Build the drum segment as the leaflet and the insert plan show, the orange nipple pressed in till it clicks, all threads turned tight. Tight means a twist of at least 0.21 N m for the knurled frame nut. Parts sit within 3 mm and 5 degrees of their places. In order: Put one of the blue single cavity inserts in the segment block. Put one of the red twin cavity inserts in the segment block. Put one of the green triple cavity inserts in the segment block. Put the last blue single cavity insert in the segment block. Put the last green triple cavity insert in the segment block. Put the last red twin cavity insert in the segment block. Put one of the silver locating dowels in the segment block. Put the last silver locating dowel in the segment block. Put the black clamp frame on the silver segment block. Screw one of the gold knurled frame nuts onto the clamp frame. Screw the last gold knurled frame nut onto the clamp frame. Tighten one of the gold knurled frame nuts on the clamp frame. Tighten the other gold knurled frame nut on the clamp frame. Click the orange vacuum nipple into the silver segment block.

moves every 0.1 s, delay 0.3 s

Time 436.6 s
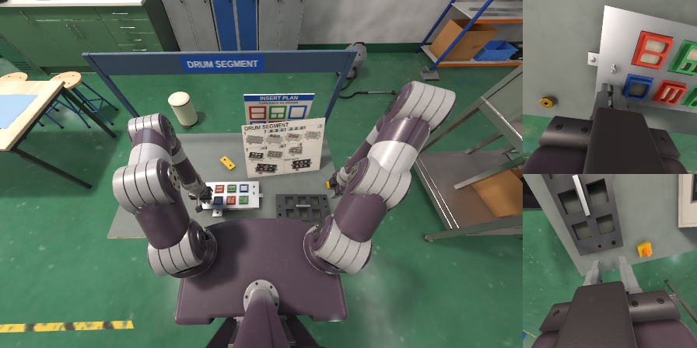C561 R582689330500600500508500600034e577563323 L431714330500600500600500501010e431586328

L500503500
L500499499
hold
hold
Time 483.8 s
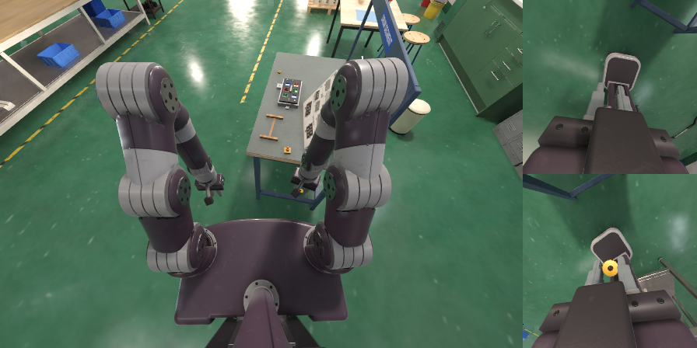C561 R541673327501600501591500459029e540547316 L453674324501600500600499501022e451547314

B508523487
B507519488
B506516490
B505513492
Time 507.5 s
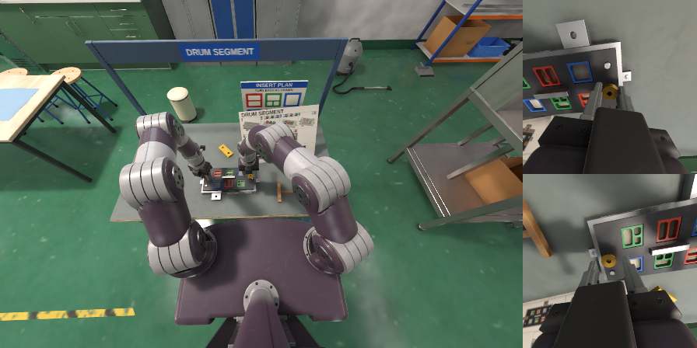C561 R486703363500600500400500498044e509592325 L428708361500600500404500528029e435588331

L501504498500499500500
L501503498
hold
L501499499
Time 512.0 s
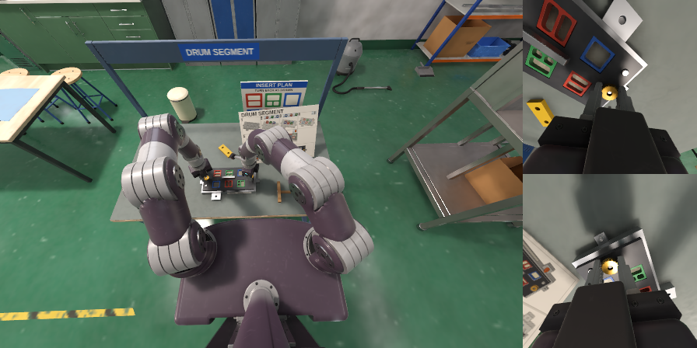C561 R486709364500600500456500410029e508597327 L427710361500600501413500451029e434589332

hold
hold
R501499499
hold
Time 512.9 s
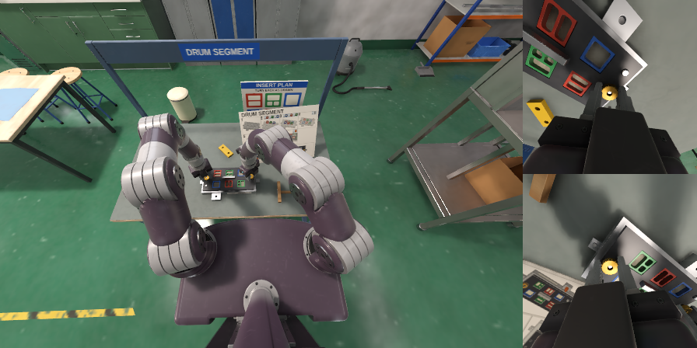C561 R487709363500600500432500426029e508597327 L428710361500600500413500451029e434589331

hold
R502500499500491500500 L501499499500491500500
R501502499500470501500 L501499499500470500500
R500503498500451501500 L501499499500451500500
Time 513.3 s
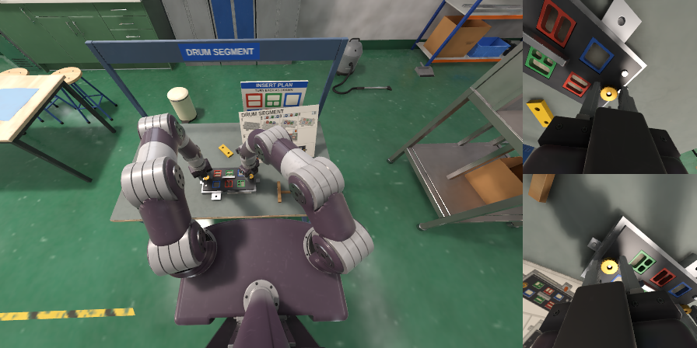C561 R486709363500600500432500426036e508597327 L428710361500600500413500451036e434589332

R500502498501443501500 L501499499500443500500
R501500499501441500500 L501499499500441500500
R501499499500441500500 L501499499500441500500
R501499499500441500500 L501499499500441500500
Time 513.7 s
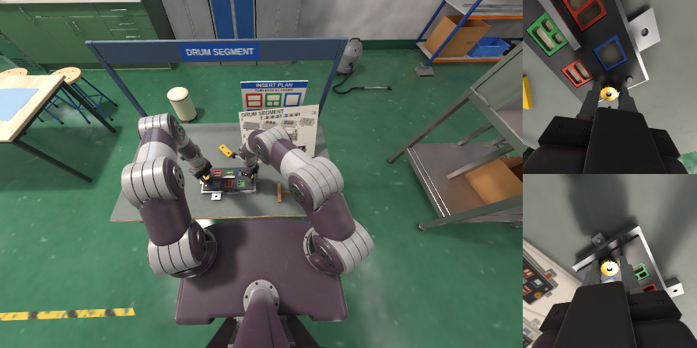C561 R486710363500600500484500401036e508598327 L428710361500600500455500411036e434589331

R501499499500442501500 L501499499500442500500
R501499499500442501500 L501499499500442500500
R501499499500442500500 L501499499500441500500
R501499499500442500500 L501499499500441500500
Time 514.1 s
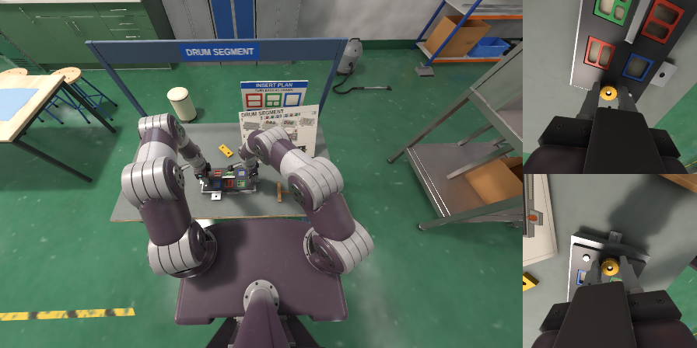C561 R486710363500600500571500430036e508598327 L428710361500600500546500411036e434589332

R501499499500441500500 L501499499500441500500
R501499499500442500500 L501499499500442500500
R501499499500442500500 L501499499500443500500
R501499499500442501500 L501499499500443500500
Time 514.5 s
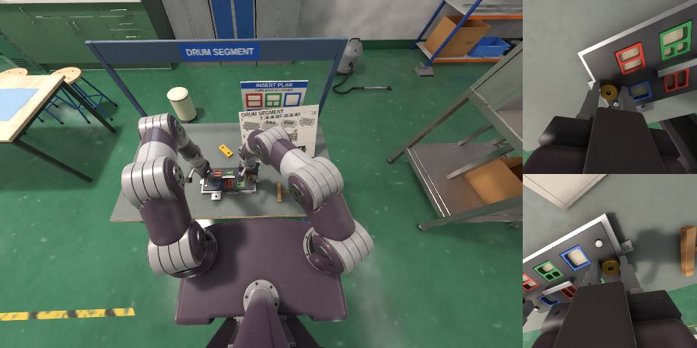C561 R486710363500600500600500496036e508598327 L428710361500600500594500467036e434589332

R501499499500442501500 L501498499500442500500
R501499499501441500500 L501498499500441500500
R501499499501442500500 L501499499500442500500
R501499499500442500500 L501499499500442500500
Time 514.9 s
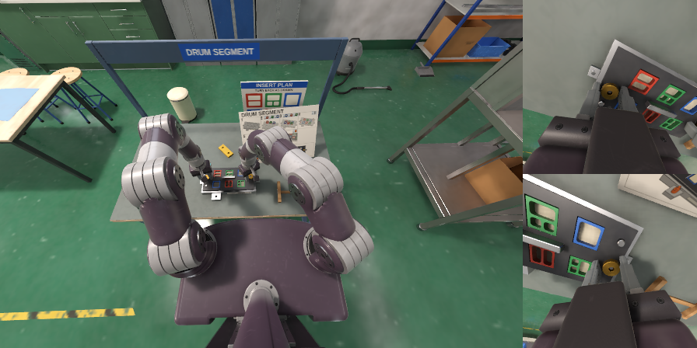C561 R486710363500600500561500579036e508598327 L428710361500600500582500557036e434589332

R501499500500441500500 L501499500500441500500
R501499500500441501500 L501499500501441500500
R501499499500442501500 L501499499501442500500
R501499499501442500500 L501499499500442500500
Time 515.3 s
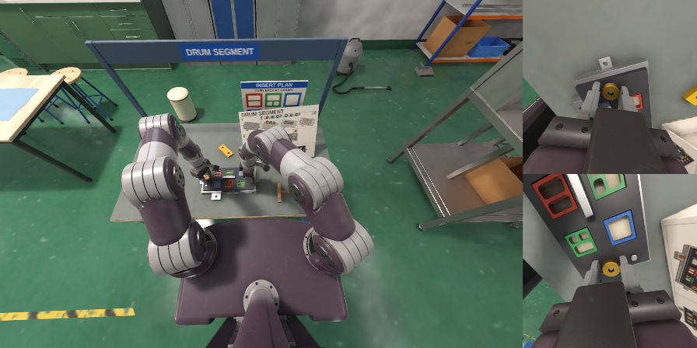C561 R486710363500600500492500600036e508598327 L428710361500600499523501597036e434589332

R501499499501442500500 L501499499500441500500
R501499499500442500500 L501499499500442501500
R501499499500441501500 L501499499500441501500
R501499499500446501500 L501499499500446500500
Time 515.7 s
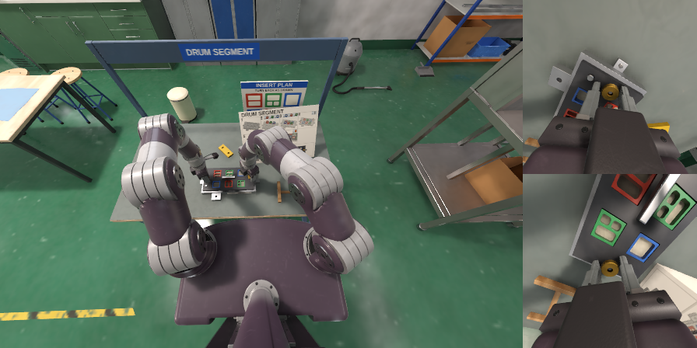C561 R486710363500600500415500552036e507598327 L428710361500600500434500575036e434589332

R502499499500454500500 L501499499501454500500
R501499499501467500464 L501499499501467500464
R501499499501483501500 L501498499500483500500
R501499499500495501500
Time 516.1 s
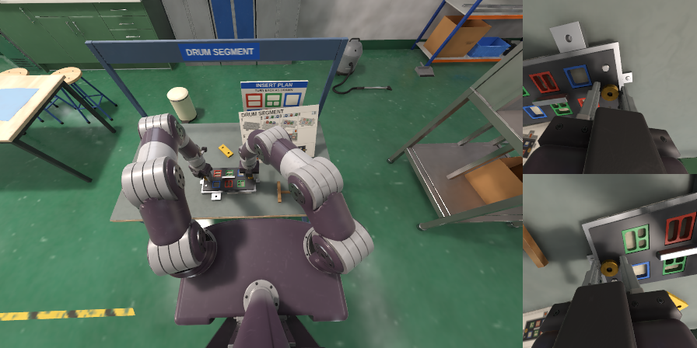C561 R486710363500600500401500489036e507598327 L428710361500600500402500519036e434589332

hold
R500499499500509500500 L501498499500509500500
R500499499500531500500 L501499499500530500500
R500499499500550500500 L501499499500549500500
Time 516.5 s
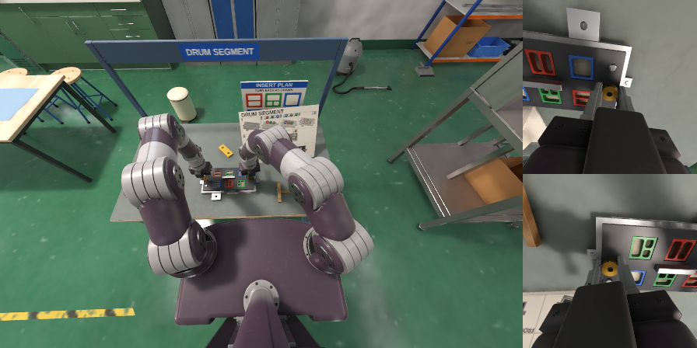C561 R487710363500600500403500474029e508597327 L428710361500600500400500505028e434589331

R500499499500557500500 L502499499500557500500
R500499499500559500500 L502499498500559500500
R500499499500559500500 L502499498500558500500
R500499499500559500500 L502499498500558500500
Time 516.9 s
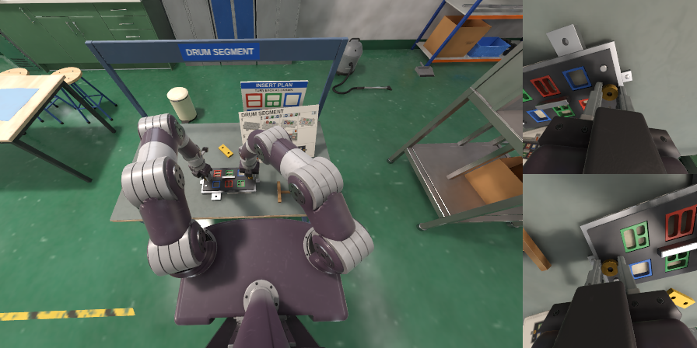C561 R487710363500600500405500531029e508598327 L428710361500600500419500559028e434589332

R500499499500559500500 L502499498500558500500
R500499499500560500500 L502499498500559500500
R500499498500561500500 L502499498499559500500
R500499498499559500500 L502499498499558500500
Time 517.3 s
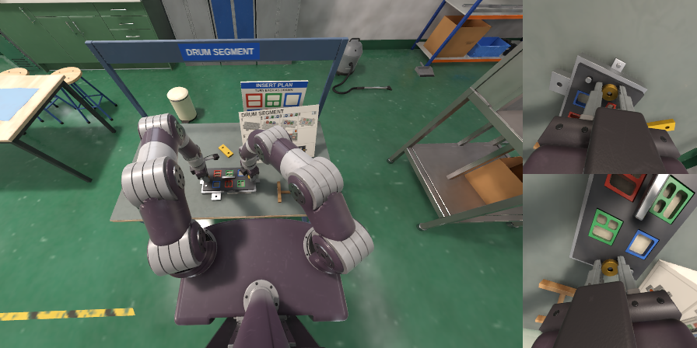C561 R487710363500600500469500595029e508597327 L428710361500600500501500600028e434589332

R500499498499560500500 L502499497499559500500
R500499498500559500500 L502499497499558500500
R500499498500560500500 L501499497499559500500
R500499498500560500500 L501499497499559500500
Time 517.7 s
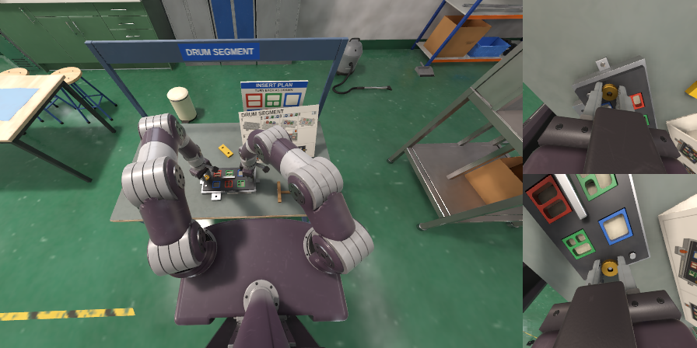C561 R487710363500600500541500591029e507597327 L428710361500600500568500574028e434589332

R500499498500559500500 L501499497499558500500
R500499498500560500500 L501499497499558500500
R500499498500560500500 L501499497499558500500
R500499498500560500500 L501499497500559500500
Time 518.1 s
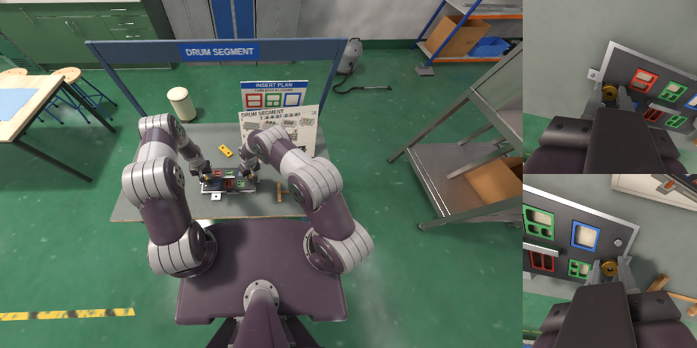C561 R486710363500600500598500520029e507597327 L427710361500600500599500488028e434589331

R500499498500560500500 L501499498500559500500
R500499498500560500500 L501499498500559500500
R500499498500559500500 L501499498500558501500
R500499498499560500500 L501499498500559501500
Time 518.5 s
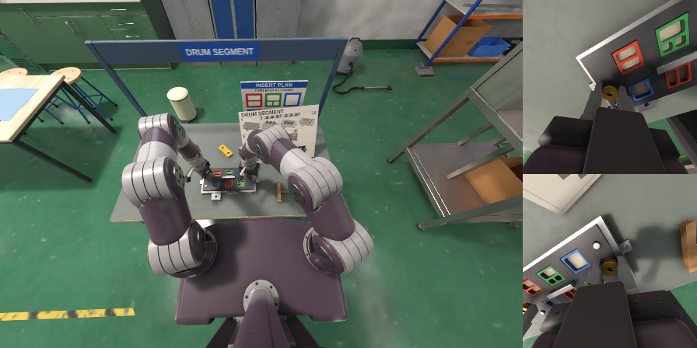C561 R486710363500600500580500440029e507597327 L428710361500600500557500418028e434589332

R499499498499559500500 L501499498500558500500
R499500498500560500500 L501499498500558500500
R499500498500560500500 L501499498500559500500
R499500498500556500500 L501499498500555500500
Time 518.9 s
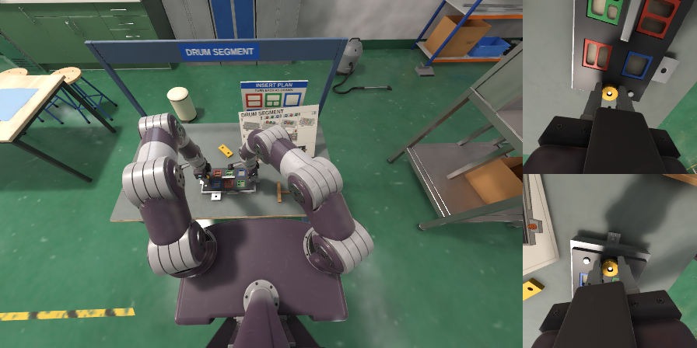C561 R487710363500600500519500402029e507597327 L428710361500600500487500401028e434589332

R499500498500547500500 L501499498500546500500
R499500498500535500500 L501499498500534500500
R499500498500519500500 L501499498500518500500
R500500499500507501500
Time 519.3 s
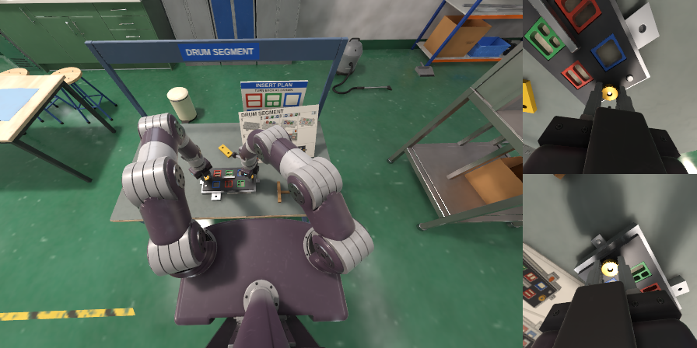C561 R486710363500600500446500416029e507597327 L428710361500600500422500437028e434589332

hold
hold
R500499499500501500510 L501499498500500500510
R499499498500501500507 L501499498500500500508
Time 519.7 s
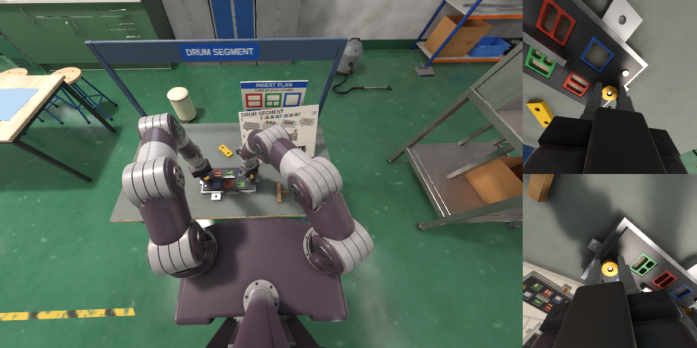C561 R487711363500600500433500426029e507597328 L428710361500600501413500451028e434589332

R500500498
R501500499
R502499500500491501500 L501499499500491500500
R501499499500470501500 L501499499500469500500
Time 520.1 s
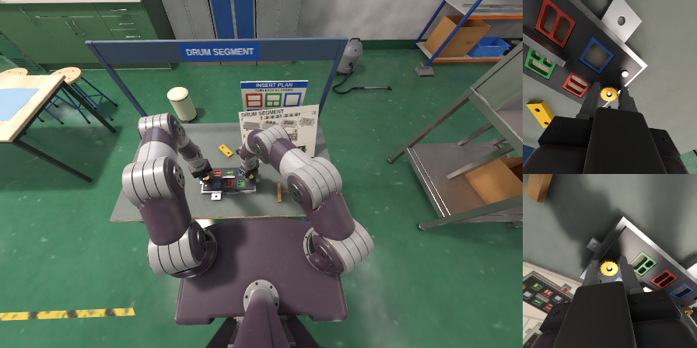C561 R486711363500600500432500427036e507598328 L428710361500600500413500451036e434589332

R501499499500451500500 L501498499500450500500
R501499499500443500500 L501498499500443500500
R501499499500441501500 L501499499500441500500
R501499499500442501500 L501499499500442500500
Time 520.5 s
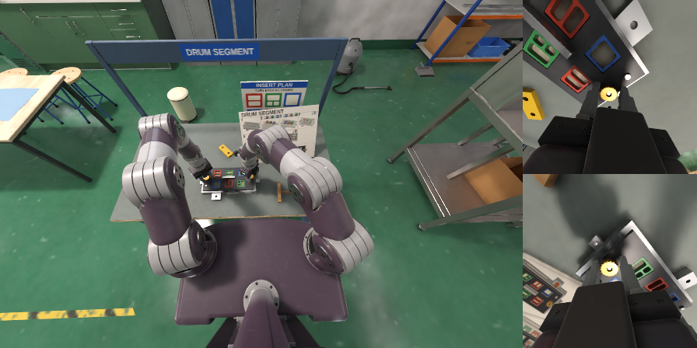C561 R486711363500600500464500407036e507598328 L428710361500600500438500422036e434589332

R501499499500442500500 L501499499500442500500
R501499499500442500500 L501499499500442500500
R501499499500442501500e502503498 L501499499500441500500e500501502
R501499499500442501500 L501499499500442500500
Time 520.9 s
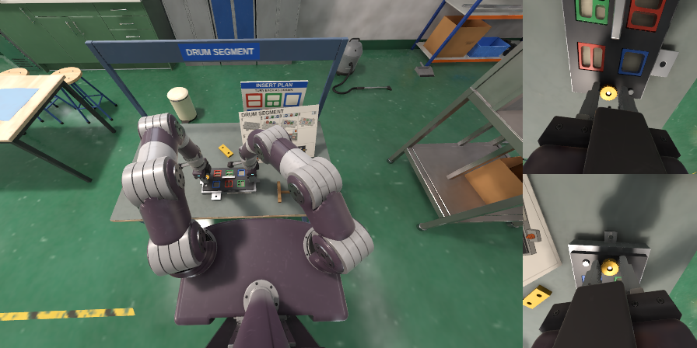C561 R486711363500600500555500417036e507598328 L428710361500600500528500404036e434589332

R501499499500441501500 L501499499500442500500
R501499499500441500500 L501498500500442500500
R501499499500443500500 L501499499500442500500
R501499499500442500500 L501499499500442500500
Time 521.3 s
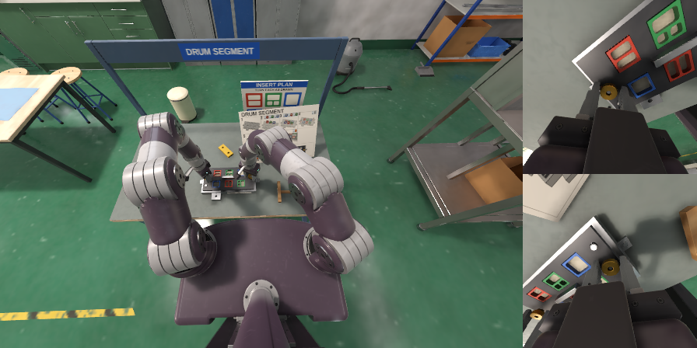C561 R486710363500600500597500476036e508598327 L428710361500600500585500447036e434589332

R501499499500442501500 L501499499500442500500
R501499499500442501500 L501499499500442500500
R501499499501442501500 L501499499500442500500
R501499499501441500500 L501499499500441500500
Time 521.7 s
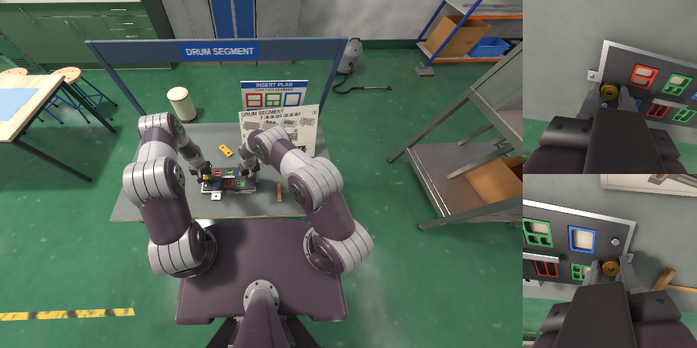C561 R486710363500600499577501563036e508598327 L428710361500600500593500537036e434589332

R501499499500442500500 L501498499500442500500
R501499499500442500500 L501499499500442500500
R501499499500442501500 L501499499501441500500
R501499499500442501500 L501499499501442500500
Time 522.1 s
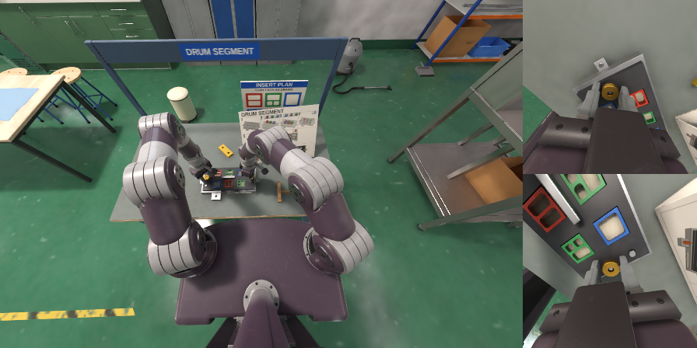C561 R486710363500600500514500599036e508598327 L428710361500600499543501590036e434589332

R501499499501441500500 L501498499500441500500
R501499499501441500500 L501499499500441500500
R501499499500442501500 L501499499500442500500
R501499500500442501500 L501499499500442500500
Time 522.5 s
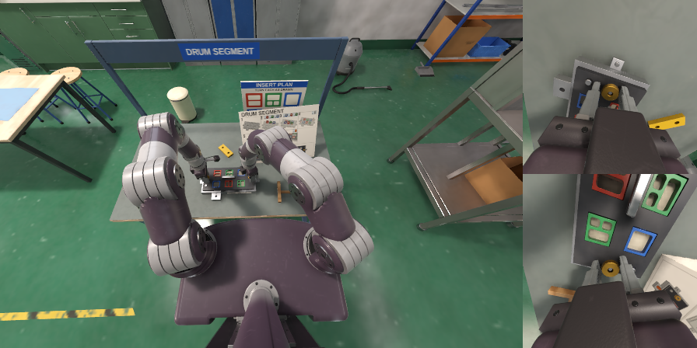C561 R486710363500600500436500576036e507598327 L428710361500600500461500592036e434589332

R501499499500446500500 L501499499500446501500
R501499499500454500500 L501499499500454501500
R501499499500467501464 L501499499500467500464
R501499499500482501500 L501498499500482500500
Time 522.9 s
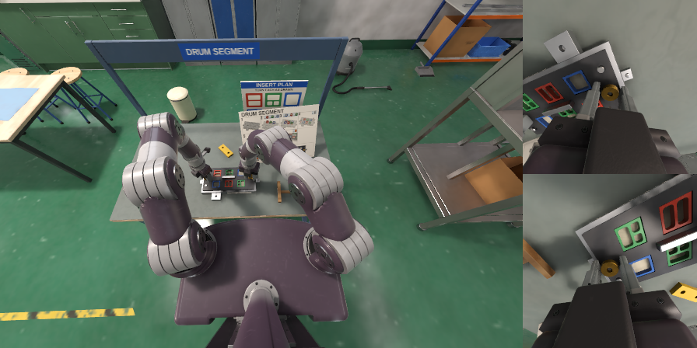C561 R486710363500600500400500505036e507598327 L428710361500600500406500534036e434589332

hold
hold
R500499499501510500500 L501499499500509500500
R500499499501531500500 L501499499500531500500
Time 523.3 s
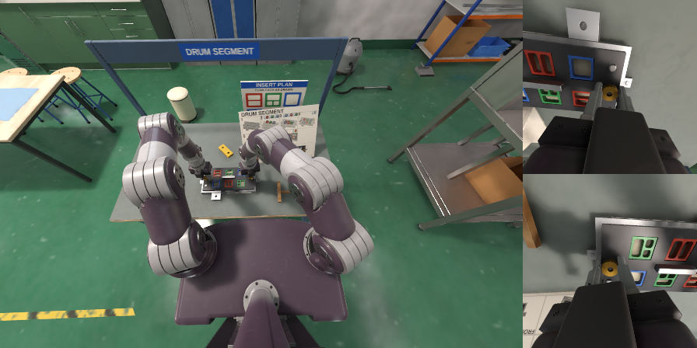C561 R487710363500600500404500473029e508598327 L428710361500600500400500504028e434589332

R500499499500550500500 L501499499500550500500
R500499499500558500500 L502499499500557500500
R500499499500559500500 L502499498500558500500
R500499499500560500500 L502499498500559500500
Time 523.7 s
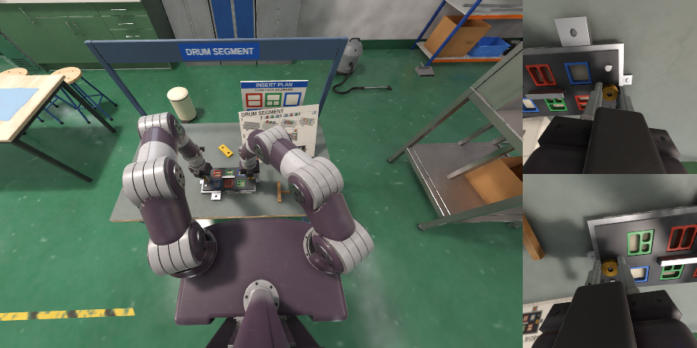C561 R487710363500600500402500521029e508597327 L428710361500600500414500550028e434589332

R500499499500560500500 L502499498500558500500
R500499499500559500500 L502499498500558500500
R500499498500559500500 L502499498500558500500
R500499498500560500500 L502499498500559500500
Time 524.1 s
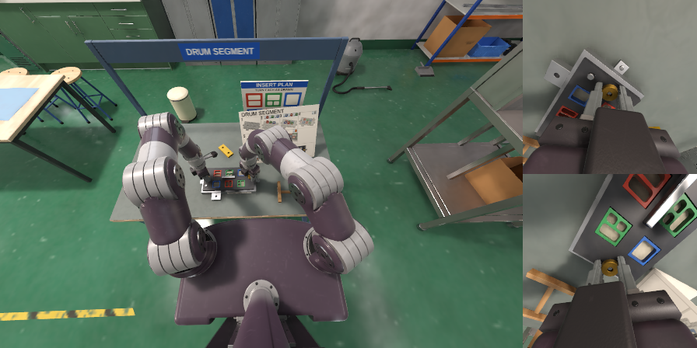C561 R487710363500600500442500582029e508597327 L428710361500600500470500595028e434589332

R500499498499560500500 L502499498500559500500
R500499498499560500500 L502499497499559500500
R501499498500559500500 L502499497499558500500
R501500498500559500500 L502499497499558500500
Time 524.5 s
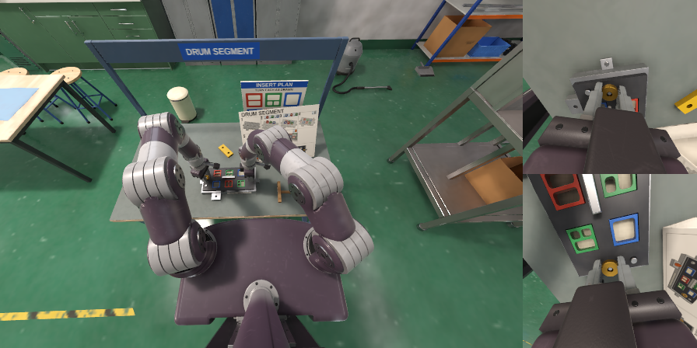C561 R487710363500600500522500597029e508597327 L428710361500600500551500586028e434589332

R501500498499560500500 L502499497499558500500
R500500498500560500500 L502499497499558500500
R500500497500559500500 L501499497499558500500
R500500497500560500500 L501499497499559500500
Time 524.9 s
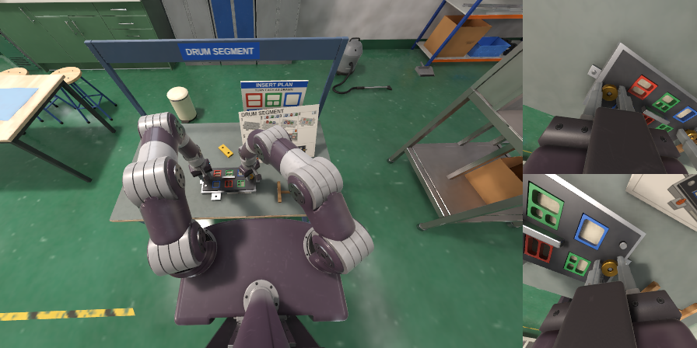C561 R487710363500600500592500539028e508597327 L428710361500600500600500509028e434589332

R500500497500559500500 L501499497499558500500
R500500497500560500500 L501499497500559500500
R500500497500560500500 L501499497500559500500
R499500497500559500500 L501499497500558500500
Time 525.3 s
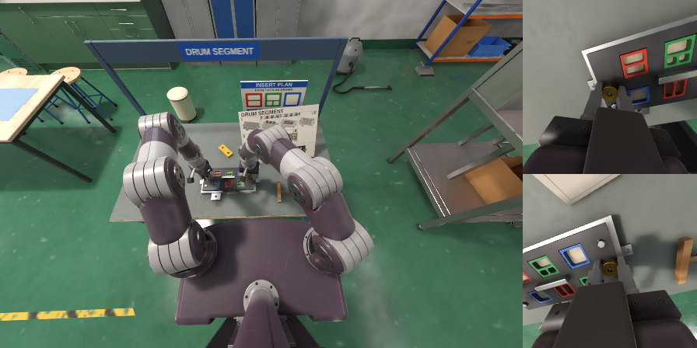C561 R486710363500600500594500467028e507597327 L427710361500600500580500440028e434589332

R499500498500559500500 L501499497500558500500
R499500498500559500500 L501499498500558500500
R499500498500560500500 L500499498500559500500
R499500498500559500500 L500499498500558500500
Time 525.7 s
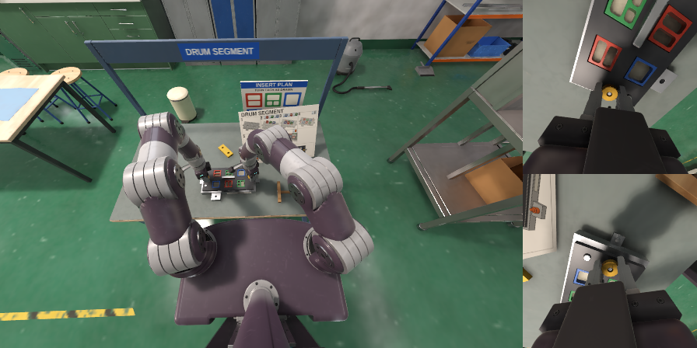C561 R486710363500600500528500404028e507597327 L428710361500600500497500400028e434589332

R499500498500556501500 L500499498500554500500
R499500498500547500500 L501499498500545500500
R499500499500534500500 L501499498500533500500
R499500499500518500500 L501499498500517500500
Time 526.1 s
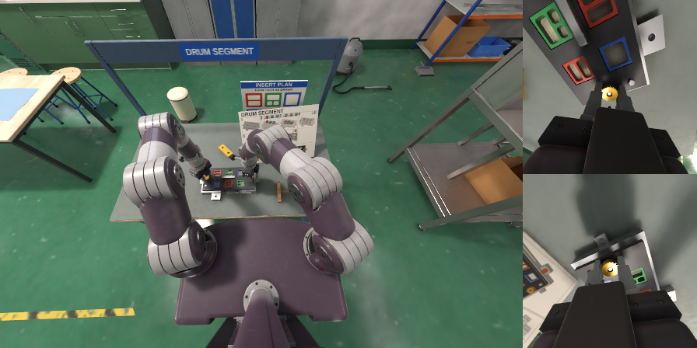C561 R486710363500600500458500409028e507597328 L427710361500600500432500427028e434589332

L501499498500506500500
hold
R499500499500501501500
hold
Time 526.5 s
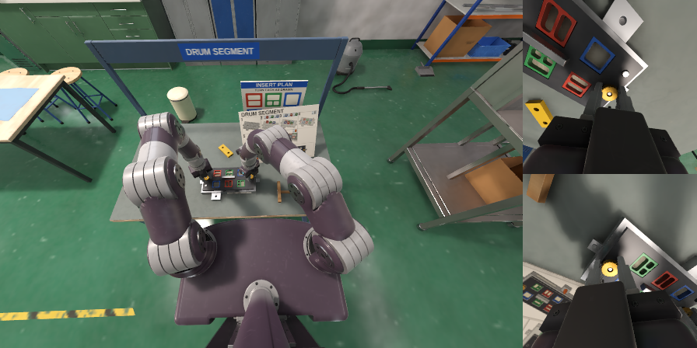C561 R487710363500600500432500427028e507597328 L428710361500600500413500451028e434589332

hold
R501499499500500500500
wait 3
R501499499500500500510 L501499498500499500510
R501499499500500500508 L501499498500499500508
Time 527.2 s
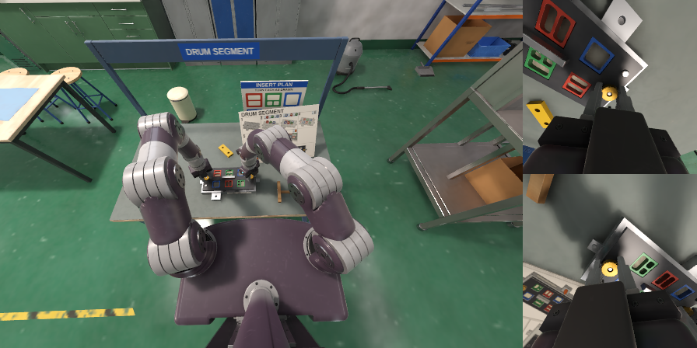C561 R487710363500600500432500427028e507597328 L428710361500600500413500451028e434589332

hold
hold
R500499499500495501500 L501499500500495501500
R500500499500475501500 L501499500500474501500
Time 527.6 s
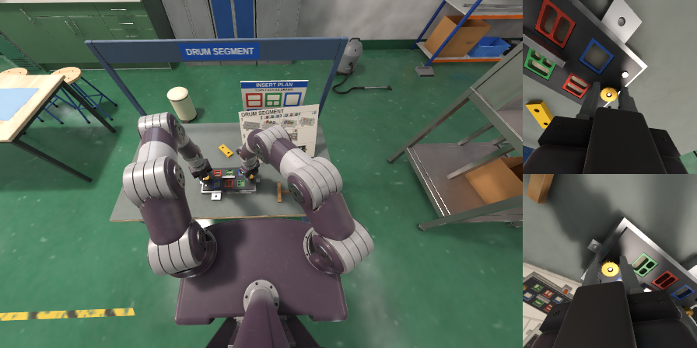C561 R487710363501600500432500427036e507597328 L428710361500600500413500451036e434589332

R500500499500454501500 L501499500500453500500
R500499499500443501500 L501499499500443500500
R500499499500442500500 L500499499500442500500
R501499499500442500500 L501498499500442500500
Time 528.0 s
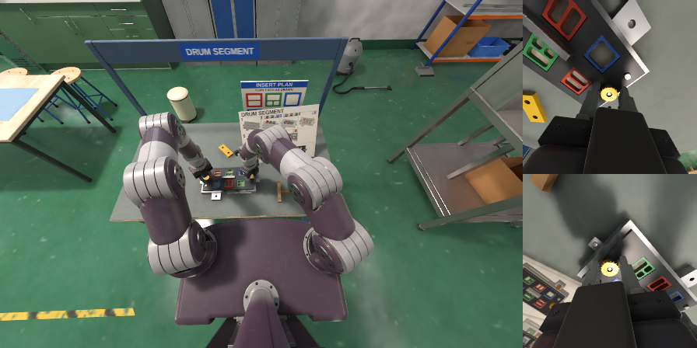C561 R486711363500600500460500408036e507598328 L428710361500600500435500424036e434589333

R501499499500442501500 L501498499500442500500
R501499499500442501500 L501499499500442501500
R502499499500442501500 L501499499500442501500
R501499499500442500500 L501499499500442500500
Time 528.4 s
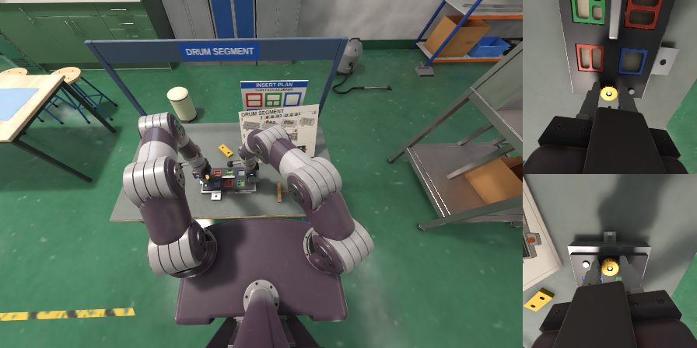C561 R486710363500600500542500409036e507598328 L428710361500600500513500401036e434589332

R501499499500441500500 L501499499500441500500
R501499498500441500500 L501499499500441500500
R501499499500442501500 L501499499500442500500
R501499499500442501500 L501499499500442500500
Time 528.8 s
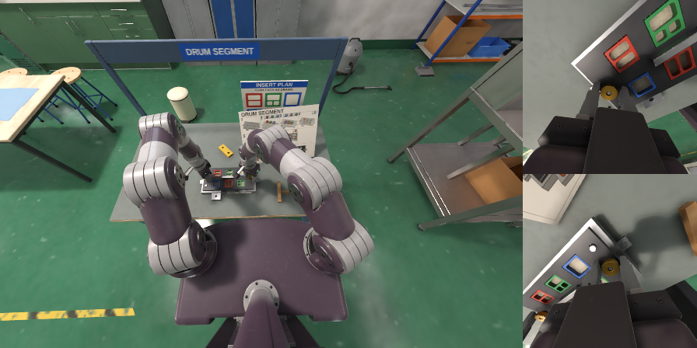C561 R486710363500600500596500471036e507598328 L428710361500600500583500444036e434589332

R501500499500441500500 L501499499500441500500
R501500499500442500500 L501498499500442501500
R501499499500442501500 L501498499500441501500
R501498499500442501500 L501499499501442500500
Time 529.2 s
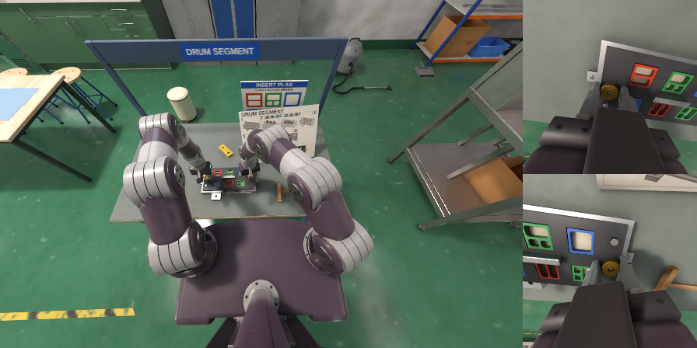C561 R486711363500600500586500551036e507598328 L428710361500600499597500524036e434589332

R502499499501441500500 L501499499501441500500
R501499499501441500500 L501499499500442500500
R501499499500442501500 L501499499500442500500
R501499499500442501500 L501499499500442500500
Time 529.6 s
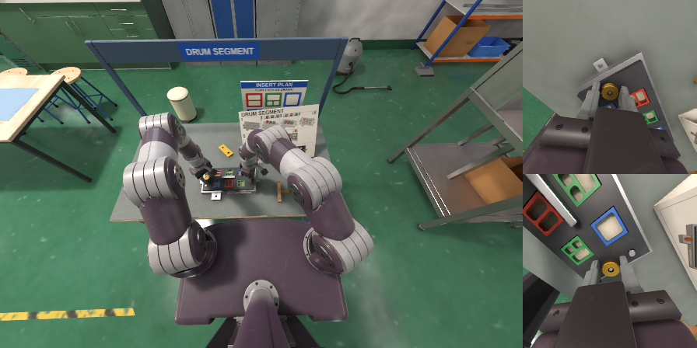C561 R486710363500600500519500598036e507598328 L428710361500600500547500588036e434589332

R501499499500442500500 L501499499501442500500
R501499499501442500500 L501499499501442501500
R501499499501442501500 L501499499500442500500
R501499499500442501500 L501499499500442500500
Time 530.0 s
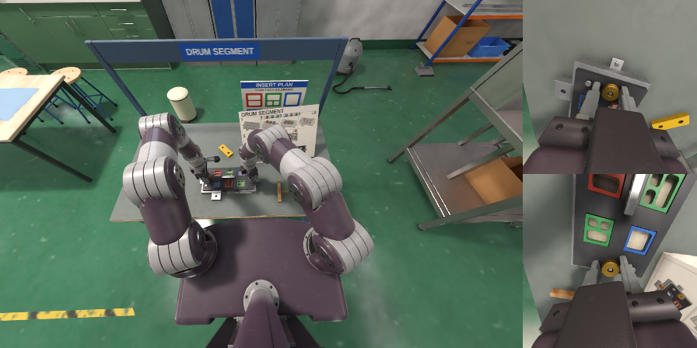C561 R486710363500600500439500579036e507597328 L428710361500600500465500594036e434589332

R501499500500444500500 L501499499500444500500
R501499500500452500500 L501499499500452500500
R501499499500464501464 L501498499500464500464
R501499498500480501500 L501498499500480501500
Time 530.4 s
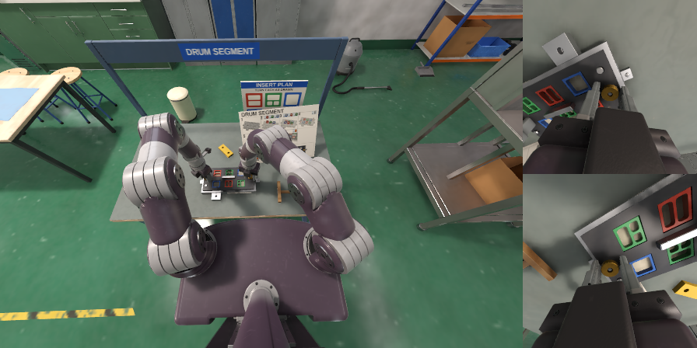C561 R486710363500600500400500508036e507597328 L428710361500600500407500537036e434589332

L501499499500493501500
hold
R500499499500506500500 L501499499500506500500
R500499499500526500500 L501499499500527500500
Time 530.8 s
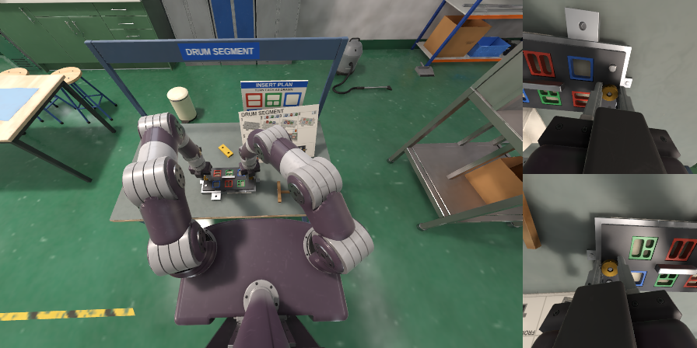C561 R487710363500600500403500474028e507597328 L428710361500600500400500503028e434589332

R500499499500547500500 L501499499500547500500
R500499499500557500500 L502499499500556500500
R500499499500559499500 L502499499500558500500
R500499499500559499500 L502499498500558500500
